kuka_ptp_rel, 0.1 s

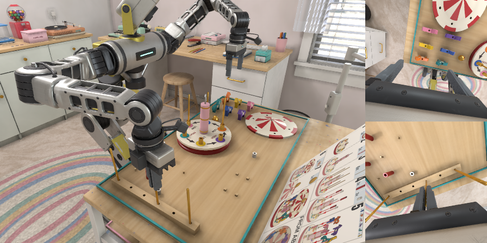R joints 107 63 -108 80 -80 86 -63, 488 -409 99, 4 4 -100, 98 -19 3, 5. L joints -26 132 33 113 124 -76 40, 384 270 185, 0 0 -100, 0 -100 0, 110. Torso joints 220. Base. Camera 793 -739 527, -49 72 -50, 83 56 0

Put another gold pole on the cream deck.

R: PTP_REL {A1 0.54, A2 0.00, A3 0.24, A4 -0.09, A5 0.10, A6 0.76, A7 -0.04}
R: GRIP(0.1)
